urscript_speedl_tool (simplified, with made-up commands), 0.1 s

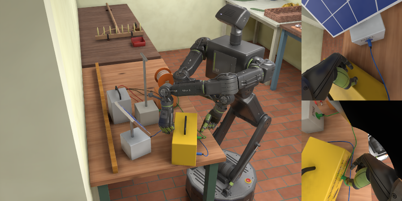R 244 996 1279, -56 65 -52, 4 64 77, 17, tips 15 24 125, 16 68 125, 6 44 74, -10 40 66, -22 39 59. L 69 954 1244, 39 88 27, 44 -43 79, 16, tips 15 -25 124, 15 -68 125, 6 -44 75, -10 -40 66, -21 -39 60. Base. Camera 1891, -2 53 85, 100 3 0

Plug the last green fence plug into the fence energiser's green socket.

right: speedl(in_tool([-0.053, -0.001, -0.030, 0.00, 0.00, 0.00]), a=5)
right: rq_move(208)
right: set_thumb([0.000, 0.000, 0.000])
right: set_index([0.000, 0.000, 0.000])
right: set_middle([0.000, 0.000, 0.000])
right: set_ring([0.000, 0.000, 0.000])
right: set_little([0.000, 0.000, 0.000])
left: speedl(in_tool([0.000, 0.000, 0.000, 0.00, 0.00, 0.00]), a=5)
left: rq_move(214)
left: set_thumb([0.000, 0.000, 0.000])
left: set_index([0.000, 0.000, 0.000])
left: set_middle([0.000, 0.000, 0.000])
left: set_ring([0.000, 0.000, 0.000])
left: set_little([0.000, 0.000, 0.000])
set_base([0.000, 0.000, 0.00])
